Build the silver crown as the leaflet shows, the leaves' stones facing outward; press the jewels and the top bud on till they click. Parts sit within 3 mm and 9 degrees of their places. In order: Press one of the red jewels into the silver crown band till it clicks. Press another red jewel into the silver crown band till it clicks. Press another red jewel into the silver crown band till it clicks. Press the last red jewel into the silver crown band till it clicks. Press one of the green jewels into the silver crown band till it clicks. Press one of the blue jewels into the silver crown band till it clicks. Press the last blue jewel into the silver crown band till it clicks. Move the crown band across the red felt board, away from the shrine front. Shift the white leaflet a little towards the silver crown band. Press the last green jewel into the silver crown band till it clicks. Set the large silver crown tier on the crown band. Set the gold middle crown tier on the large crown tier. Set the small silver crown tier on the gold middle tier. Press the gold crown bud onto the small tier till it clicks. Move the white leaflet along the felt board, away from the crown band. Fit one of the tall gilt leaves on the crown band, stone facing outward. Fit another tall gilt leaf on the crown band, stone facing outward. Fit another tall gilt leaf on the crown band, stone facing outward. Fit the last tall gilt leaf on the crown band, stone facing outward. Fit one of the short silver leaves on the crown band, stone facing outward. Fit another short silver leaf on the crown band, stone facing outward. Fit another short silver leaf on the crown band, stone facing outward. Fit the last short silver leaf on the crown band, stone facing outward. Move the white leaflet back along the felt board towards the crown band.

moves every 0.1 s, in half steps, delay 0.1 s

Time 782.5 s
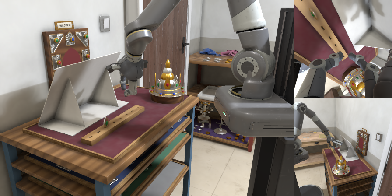C519 R475584506477588542456452576014t500489675i530626655m500527678r470627655e562455481

R445530409497440499500
R453536425497450499500
R470542450496468502500
R485542478496486502500
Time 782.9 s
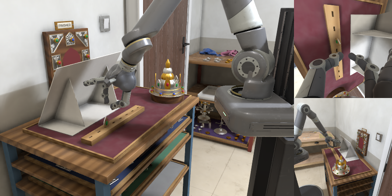C519 R463591485462588527426453549014t500489675i530626655m500527678r470627655e555458483

R496528495498496501500
hold
hold
hold
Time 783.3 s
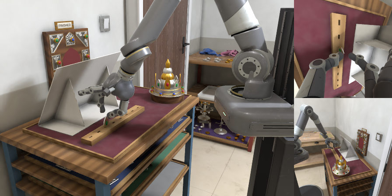C519 R461597482460588523423453544014t500489675i530626655m500527678r470627655e550460484

hold
hold
R499510503500498500500
R499522503500496500500
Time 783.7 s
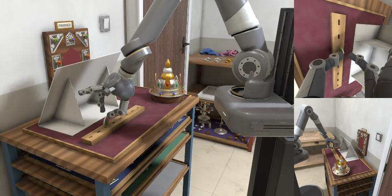C519 R461597482459588523423453544014t500489675i530626655m500527678r470627655e550460484

R498526501500496500500
R500522500
R500516500
R500514500
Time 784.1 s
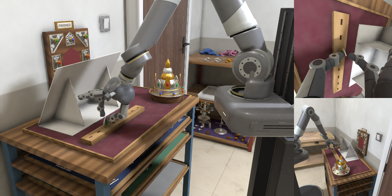C519 R461601482459588522422453542014t500489675i530626655m500527678r470627655e546462486

R500512500
R500508500
hold
hold
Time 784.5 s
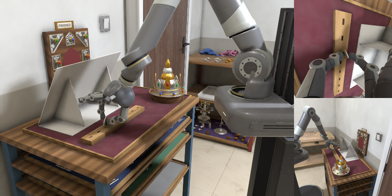C519 R461604482459588522422453542014t500489675i530626655m500527678r470627655e544463486

hold
Rt500514492m500490500
hold
hold
Rt500508494m500494499
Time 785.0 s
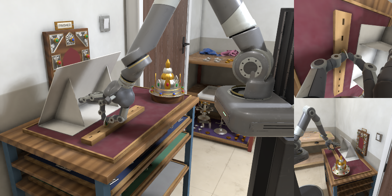C519 R461604483459588522422453542000t500499669i530626655m500521679r470627655e544463486

Rt500509494m500490497
Rt500509495m500486496
Rt500509496m500485495
Rt500507498m500484494
